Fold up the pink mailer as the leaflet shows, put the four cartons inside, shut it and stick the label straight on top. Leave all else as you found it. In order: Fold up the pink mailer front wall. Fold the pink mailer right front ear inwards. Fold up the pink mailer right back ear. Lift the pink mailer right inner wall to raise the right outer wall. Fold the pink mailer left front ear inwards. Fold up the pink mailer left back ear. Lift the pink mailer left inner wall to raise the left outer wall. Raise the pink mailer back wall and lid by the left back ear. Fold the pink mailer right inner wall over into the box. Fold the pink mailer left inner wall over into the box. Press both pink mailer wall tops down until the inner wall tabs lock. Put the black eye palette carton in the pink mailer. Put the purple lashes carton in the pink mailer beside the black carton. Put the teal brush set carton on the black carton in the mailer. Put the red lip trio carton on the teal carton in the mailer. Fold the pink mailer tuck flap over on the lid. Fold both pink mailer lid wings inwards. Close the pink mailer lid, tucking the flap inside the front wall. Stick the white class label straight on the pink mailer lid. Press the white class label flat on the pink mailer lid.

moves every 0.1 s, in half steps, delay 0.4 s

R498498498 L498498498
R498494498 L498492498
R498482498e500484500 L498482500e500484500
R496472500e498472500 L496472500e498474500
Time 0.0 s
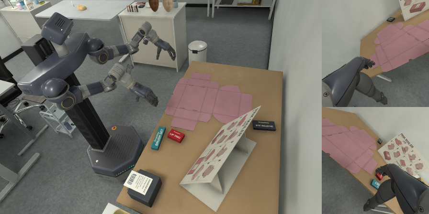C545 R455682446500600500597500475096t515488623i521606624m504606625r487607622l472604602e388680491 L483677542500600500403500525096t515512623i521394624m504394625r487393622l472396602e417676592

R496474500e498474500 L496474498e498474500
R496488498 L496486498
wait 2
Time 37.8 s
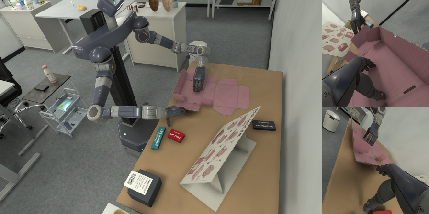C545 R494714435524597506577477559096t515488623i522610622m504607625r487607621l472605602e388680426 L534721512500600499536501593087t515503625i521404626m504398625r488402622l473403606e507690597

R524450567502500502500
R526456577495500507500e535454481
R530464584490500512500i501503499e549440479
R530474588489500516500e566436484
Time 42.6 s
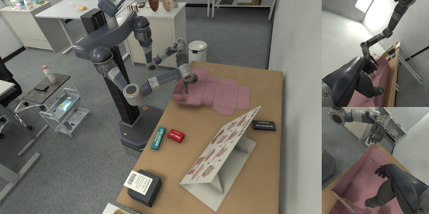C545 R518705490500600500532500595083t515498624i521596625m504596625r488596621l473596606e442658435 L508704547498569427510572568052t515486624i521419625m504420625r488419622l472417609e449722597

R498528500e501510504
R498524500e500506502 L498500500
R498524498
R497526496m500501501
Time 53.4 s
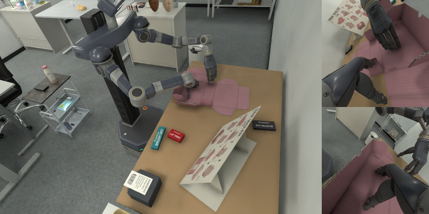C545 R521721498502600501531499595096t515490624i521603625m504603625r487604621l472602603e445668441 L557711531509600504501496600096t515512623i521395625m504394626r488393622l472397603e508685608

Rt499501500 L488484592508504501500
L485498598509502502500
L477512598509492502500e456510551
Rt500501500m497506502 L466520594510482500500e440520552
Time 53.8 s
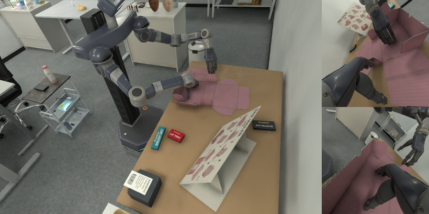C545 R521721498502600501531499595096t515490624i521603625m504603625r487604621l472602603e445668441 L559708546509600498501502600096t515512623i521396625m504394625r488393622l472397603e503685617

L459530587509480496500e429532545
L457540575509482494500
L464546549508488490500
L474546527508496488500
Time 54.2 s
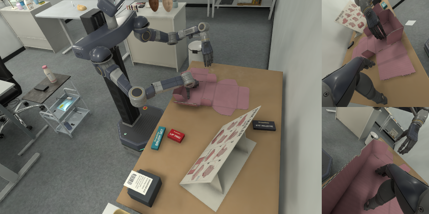C545 R521721498502600501532499595096t515490623i521603625m504603625r487604621l472602603e445668441 L556707567509600504501496600096t515512623i521396625m504394625r488393622l472397603e496685627

L487538508
L496528499
L500516498
Rm497507500
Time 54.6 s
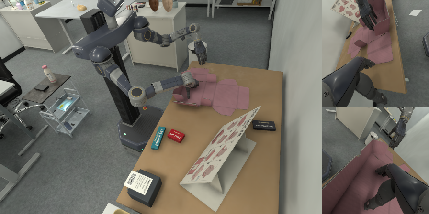C545 R521721498502600501532498595096t515491624i521603625m504603626r487604621l472602603e445668441 L547714583513598512487489599096t515512623i521396625m504394625r488393622l472397603e480694635

Li501498499
Li501497499m501499500
Rt500499500
Rm497506501
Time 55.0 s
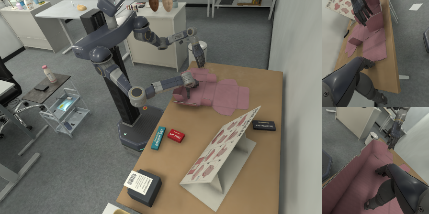C545 R521721498502600501532498595096t515491624i521603625m504603626r487604621l472602603e445668441 L545720584516598514487488598096t515512623i521396625m504394625r488393622l472397603e475698634

Li500497499
Lm501498500
hold
Li500501500
Li500502501m501498501
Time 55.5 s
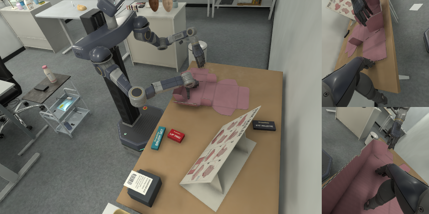C545 R521721498502600501532498595096t515490624i521603625m504603625r487604621l472602603e445668441 L545720584516598513487489598096t515512623i521393624m504394625r488393622l472397603e475698634

Rt501500500
hold
Rt501500499
hold
Rt500502500
Rt499500501 Lm501498500
hold
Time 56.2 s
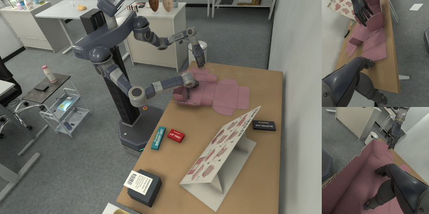C545 R521721498502600501532499595096t515491624i521603625m504603625r487604621l472602603e445668441 L545720584516598513487489598096t515512623i521394624m504394626r488393622l472397603e475698634

hold
Lm501497499
hold
hold
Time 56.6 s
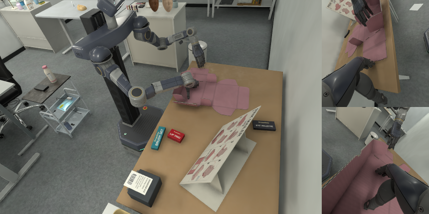C545 R521721498502600501532498595096t515491624i521603625m504603625r487604621l472602603e445668441 L545720584516598513487489598096t515512623i521394624m504394626r488393622l472397603e475698634

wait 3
Rt500499500
hold
hold
Lm501497500
hold
L500504488
L497504474502502502500
L498502476
L499502484500502502500m500499500
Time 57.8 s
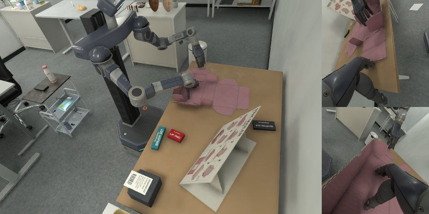C545 R521721498502600501532499595096t515490624i521603625m504603625r487604621l472602603e445668441 L545720584516598513486489598096t515512623i521394624m504394625r488393622l472397603e475698634

L498498490488502500500i502492497m499500500
L496490491473502499500i502489496m499500500
L494482489467502496500i502486496
Rm496508501 L493480483465502496500i503483495e472522491
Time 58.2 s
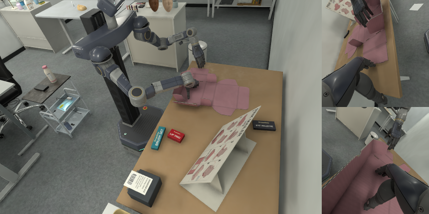C545 R521721498502600501532499595096t515490624i521603625m504603625r487604621l472602603e445668441 L545720581516598514487488598096t515512623i520402626m505393625r488393622l472397603e476698633

L491478475469502498500i503482494
L490478469475502498500i504479493
L491486473484504499500i505477492
hold
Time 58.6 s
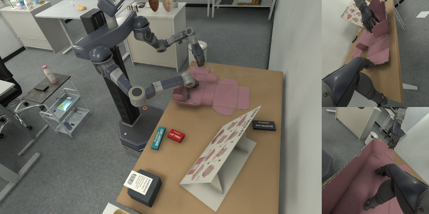C545 R521721498502600501532499595096t515490624i521603625m504602625r487604621l472602603e445668441 L544717580519598495486507599096t515512623i519405627m504394626r488393622l472397603e472702632

Rm497509500 Li506480494
L499510484i506484495
Rm498510500 Li506488497
Li505491498
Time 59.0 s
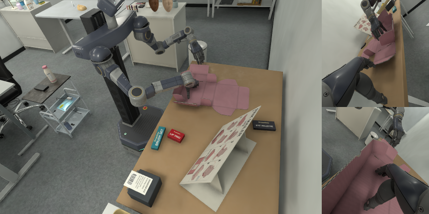C545 R521721498502600501532499595096t515490624i521603625m504602625r487604621l472602603e445668441 L543712577521596480487523596096t515512623i519403625m504393625r488393622l472397603e468705630

Li505494499
Li505497499
Li505498500
Li505499500
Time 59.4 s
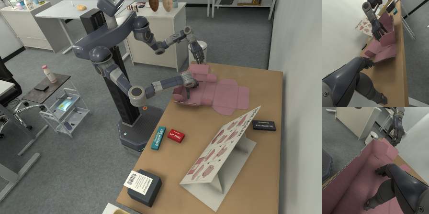C545 R521721498502600501532499595096t515490624i521603625m503603625r487604621l472602603e445668441 L543712577521595478487525596096t515512623i520396624m504393625r488393622l472397603e468705630

Li505498500
hold
Li505494499
Rt500501500 Li505493499
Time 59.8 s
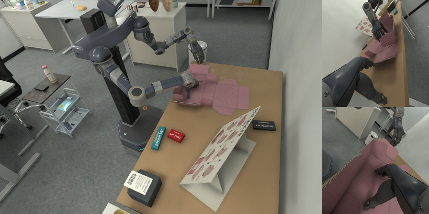C545 R521721498502600501532499595096t515490624i521603625m504603625r487604621l472602603e445668441 L543712577521595478487526596096t515512623i520402625m504393625r488393622l472397603e468705629

hold
Li506492499
hold
hold
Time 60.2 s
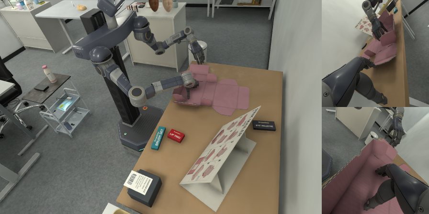C545 R521721498502600501532499595096t515490624i521603625m504603625r487604621l472602603e445668441 L543712576521595479486524596096t515512623i520408626m504393625r488393622l472397603e468705629

hold
Li506490498
R498526500 Li507490498
Li507489498
hold
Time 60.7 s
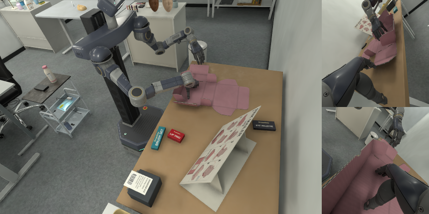C545 R521721498502600501532499595096t515491624i521603625m504603625r487604621l472602603e445668441 L543712576521595479486524596096t515512623i520409627m504393625r488393622l472397603e468705629

hold
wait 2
Rm496510501 Li507489498
hold
hold
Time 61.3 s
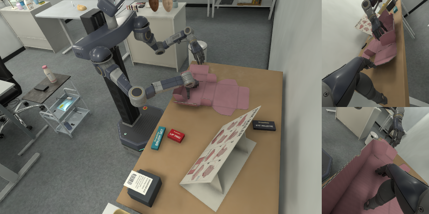C545 R521721498502600501532499595096t515491624i521603625m504603625r487604621l472602603e445668441 L543712577521596479486524596096t515512623i520408627m504393625r488393622l472397603e468705630

Rm496510500 L498512500515504503500
L503518514529504505500
L505518517532504508500
L509514519530504511500
Rm496509499 L512512522527504515500
L512512522522502518500i503497499
L511516514515500518500i496498500
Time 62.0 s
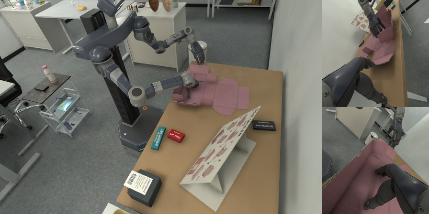C545 R521721498502600501532498595096t515491624i521603625m504603626r487604621l472602603e445668441 L544714579520597489486514598096t515512623i522406626m504393625r488393622l472397603e470703631

L504520501509498515500i494497500
Rm496508500 L498514490506500509500i494497499
Rm496507501 L495506485
L494504481500500500500m501500500e500500500
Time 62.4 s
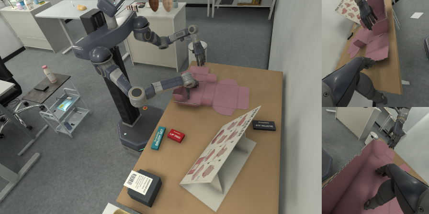C545 R521721497502600501532498595096t515491624i521603625m504605625r487604621l472602603e445668441 L546717584509599508487493599096t515512623i527398625m504393625r488393622l472397603e478696634

L494504481496500499500i500497499
L493496485484500499500
L494488487471502497500m502494499
L493480483465502496500m503491498
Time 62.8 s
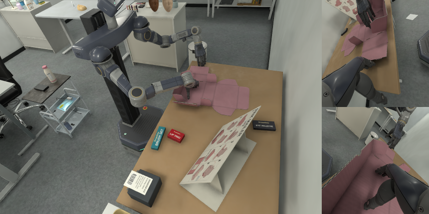C545 R521721497502600501531499595096t515491624i521603625m504604625r487604621l472602603e445668441 L545719583502599513488487598096t515512623i521397625m503394625r488393622l472397603e482694633

L490474479463502497500i501496499m503491498
L489466472467502496500i500498499m503492498
L487458464471502495500m502494499
L483450452477502496500
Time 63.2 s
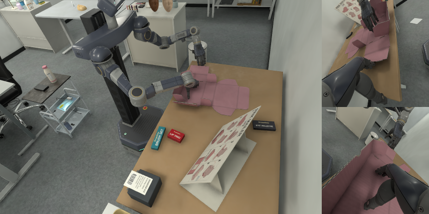C545 R521721498502600501531499595096t515491624i521603625m504603625r487604621l472602603e445668441 L544718580504600501486500599096t515512623i521397625m502399626r488393622l472397603e478697633

L479444441486502499500m501498499e507500493
Rt500499500 L475446427496502501500e522488498
L473452418506500501500m500501500e538480497
L469464408513500502500i501498500m499503501e551476491
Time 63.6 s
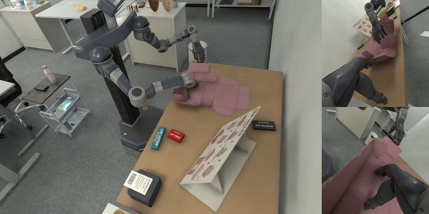C545 R521721498502600501531499595096t515491624i521603625m504603625r487604621l472602603e445668441 L542710573507597476487525596096t515512623i521394624m505391625r488393622l472397603e474702630

L468476402517500503500m499504501e560470483
L468488400519500503500i502499500m499503501e566466474
L471496406516500501500e565466468
L481500442510500500500
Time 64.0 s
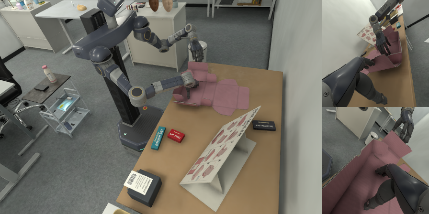C545 R521721498502600501531499595096t515490624i521603625m504604625r487604621l472602603e445668441 L537698558507596472488529595096t515512623i520396624m505390624r488393622l472397603e479700629

Rt500501500 L495500483
hold
Rt500500499 Li500499499
hold
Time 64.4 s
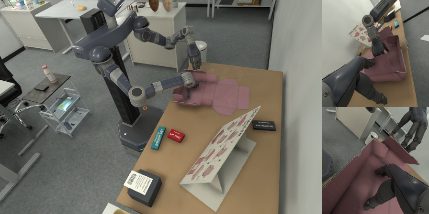C545 R521721498502600501531499595096t515490624i521603625m504604625r487604621l472602603e445668441 L530695537506599485487515598096t515512623i521395624m504394625r488393622l472397603e493693623

Rt500501500
Rt500500501m496507501
L502504502i500496498
Li500495498
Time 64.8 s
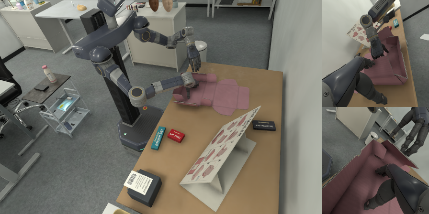C545 R521721498502600501531499595096t515491623i521603625m504604625r487604621l472602603e445668441 L529695534506599487487514598096t515512623i521395624m504394625r488393622l472397603e495692622

hold
Li500494498
hold
Li500495498
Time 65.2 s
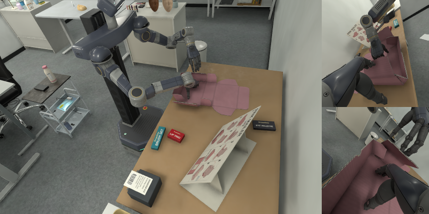C545 R521721498502600501531499595096t515491624i521603625m504604625r487604621l472602603e445668441 L529695534506599486487514598096t515512623i521397625m504394625r488393622l472397603e495692622

Rm497507501
L504500511t500489502i500504502m500505500r500505500l500504502
Rt500499500 L517496550494500501500t500482502i500512502m500512500r500512500l500510505
L530494588490500500500t500484501i500512502m500512500l500510505
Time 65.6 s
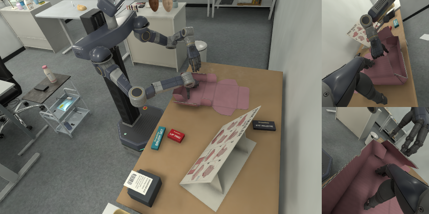C545 R521721498502600501531499595096t515491624i521603625m504603625r487604621l472602603e445668441 L529695534506599486487514598096t515512623i521393624m504394625r488393622l472397603e495692622

L534500599487500498500t500488500i500513500m500512500r500510499l500511503
L531508594489500498500t500488500i500510500m500512500r500511500l500511502
L530512588494500499500t500486500i500510500m500512500r500512500l500513500e466504525
L528510578t500487500i500511500m500512500r500512500l500511500
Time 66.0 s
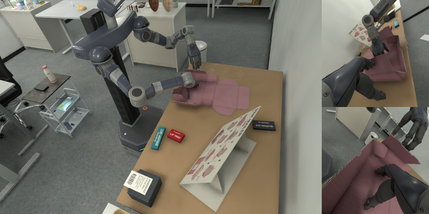C545 R521721498502600501531498595096t515491624i521603625m504604625r487604621l472602603e445668441 L531694541506598483487517598082t515499625i521402626m504402625r488402622l473405607e492693624

L523492561504502501500t500490500i500511500m500512500r500512500l500511500
L521474537508504501500t500491500i500511500m500512500r500512500l500510500
Rt500501500 L524462500508508499500t500493500i500513500m500512500r500512500l500504500
L530460466509516494500t500497500i500506500m500505500r500505500l500504500
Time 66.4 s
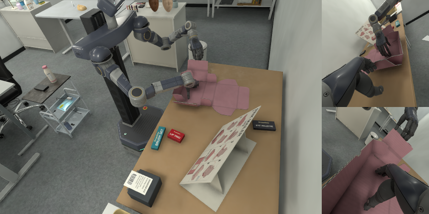C545 R521721498502600501531498595096t515490624i521603625m504604625r487604621l472602603e445668441 L538696562507597477487524596051t515483625i521415626m504417625r488416622l473421609e482697630

L542472441513524492500t500498500i500507500m500504500r500505500l500502500
L554486427512530490500t500496499i500503499m500501499e582438459
L557492423512534488500t500491498i500505499m500503499r500503500
L555494425514532487500t499500500i501501500m500501500
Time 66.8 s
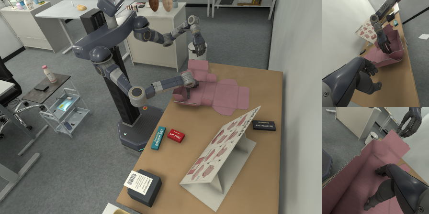C545 R521721498502600501531499595096t515490624i521603625m504603625r487604621l472602603e445668441 L543690566507598481493520598026t515473625i521431626m504433626r488431622l473431609e486691633

L553494425512530488500
L548500428510528490500t500504501
Rm496507500 L535514435509518492500
L522528441505510495500
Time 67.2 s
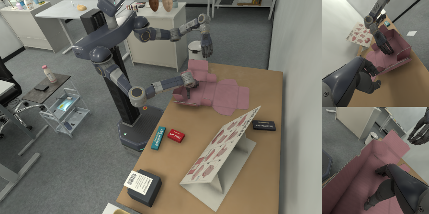C545 R521721498502600501531498595096t515491624i521603625m504603625r487604621l472602603e445668441 L555686551511599489517509598016t515467624i521436625m504435625r488434622l473433609e504677624

L513538447e510500464
Rt500499500 L509542452
Rt500499499 L509544452
L508540454
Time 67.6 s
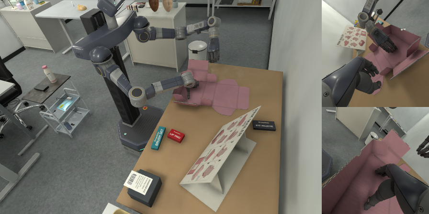C545 R521721498502600501531498595096t515491624i521603625m504604625r487604621l472602603e445668441 L564687535516599494534500594020t515471624i521435626m504435625r488435622l473433609e515667608

L503524473
Rm497506501
Rt500500501
hold
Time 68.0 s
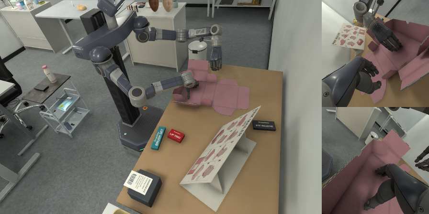C545 R521721498502600501531499595096t515490623i521603625m504604625r487604621l472602603e445668441 L566697524516599494535500594020t515471625i521435626m504435625r488435622l473433609e517668599

Rt500501501m497505502
hold
L502510502
L502524500
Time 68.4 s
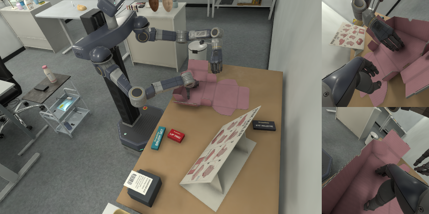C545 R521721498502600501531499595096t515489623i521603625m504604625r487604621l472602603e445668441 L566698522516599494535500594020t515471625i521435626m504435625r488435622l473433609e517669597

L500534500
L500534500
L500534502
L502534500
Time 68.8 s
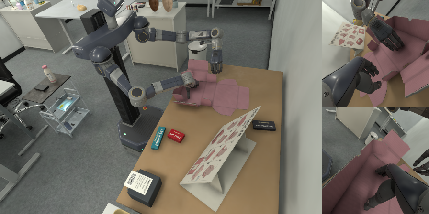C545 R521721498502600501531498595096t515490624i521603625m504603626r487604621l472602603e445668441 L566700522516599494535500594020t515471625i521435626m504435625r488435622l473433609e517670597

Rt501501500 L502526500
Rm497506500 L500512500
hold
hold
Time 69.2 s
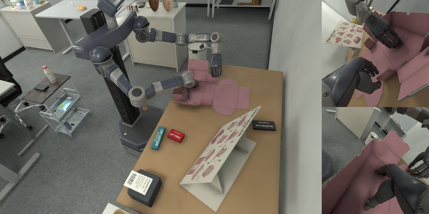C545 R521721498502600501531498595096t515490624i521603625m504603626r487604621l472602603e445668441 L566707521516599494535500594020t515471625i521435626m504435625r488435622l473433609e516674597

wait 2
Rt500501500 Lt500495500i500506500m500505500r500505500l500505500
hold
Rm496505502 Lt500495500i500506500m500505500r500506500l500505500
Lt500495500i500506500m500505500r500506500l500505500
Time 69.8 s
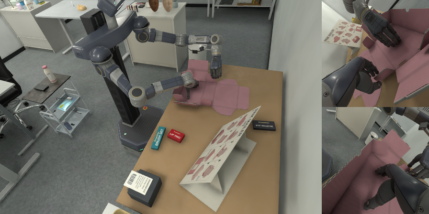C545 R521721498502600501531499595096t515491624i521603625m504604625r487604621l472602603e445668441 L566710521516599494535500594020t515471625i521435626m504435625r488435622l473433609e515675597

Lt500495500i500506500m500505500r500506500l500505500
Rm497505501 Lt500495500i499507500m500505500r500506500l500505500
Rt500499500 Lt500495500m500505500r500505500l500505500
Lt500498499m500501500r500505500l500506500
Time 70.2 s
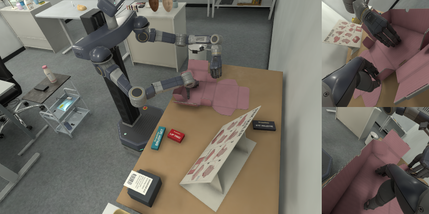C545 R521721498502600501531499595096t515491623i521603625m504604625r487604621l472602603e445668441 L566710521516599494535500594009t515466625i521442626m504441625r488441622l472438609e515675597

Lt501486494i499509496m500502498r500505500l500506500
Lt503473487i499515493m500505496
Lt504466483i499519491m500507496
Lt504467483
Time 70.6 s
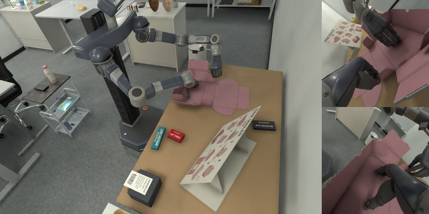C545 R521721498502600501531498595096t515491624i521603625m504603625r487604621l472602603e445668441 L566709521516599494535500594001t515462625i521446627m504447626r488448622l472445609e515675597

Li499520490r500501500l500501500
Lt504469484i500522489m501508496
Lt504470485
Rt500498499i500502499m497507501r500502500l500502499 L498498502
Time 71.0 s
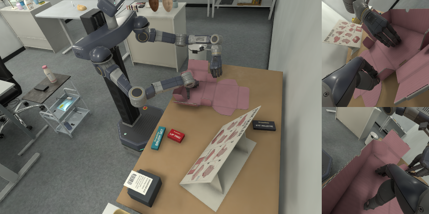C545 R521721498502600501531498595096t515490624i521603625m504603625r487604621l472602603e445668441 L566709521516599494535500594000t515459624i520447626m504448624r488452622l472450609e515675597

R498530500 L487492504499500496500
R498532500m497508501 L474484505497500494500e493506528
Rt500499500 L467484506497500494500
R498532500m496508501 L463490509497500492500
Ri500504499m496509501 L459496511496500489500
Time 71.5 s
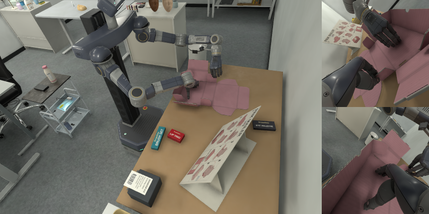C545 R521721498502600501531498595096t515490623i521603625m504604625r487604621l472603603e445668441 L566709521516598494535500594000t515459624i520447626m504447624r488453622l472451609e515675597

L457502512497498484500
L455508510496494480500
Rt499500499 L453514509496492476500
Rm495509500 L454520506497488474500
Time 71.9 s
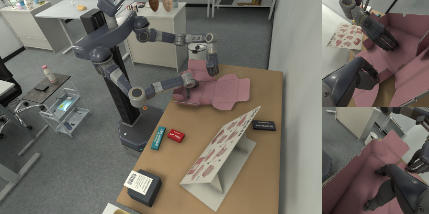C545 R521721498502600502531498595096t515489623i521601626m505604625r487606621l472604602e445668441 L560706522523597491535500594000t514459624i520447626m504447624r488453622l472451609e512678604

Rt500501500m495509500 L456522502499484474500e459538530
Rt500503501m495509500 L459526499502480475500
Rt501504501 L463526497502478475500t509470485
Rt501505501m496509500 L465526496504476477500
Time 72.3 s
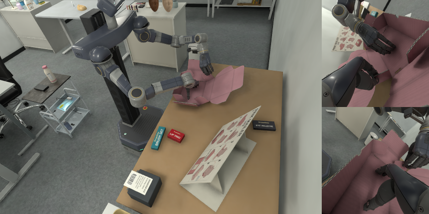C545 R521721497502600502531498595096t515489623i521604625m505604625r487606621l472604602e445668441 L553705524540591489530498595000t512459623i519447626m504447624r488453622l472451609e505686612

Rt501504501 L468526494504476479500
L470526493505476481500
L472524493505478485500
L481516495505488493500
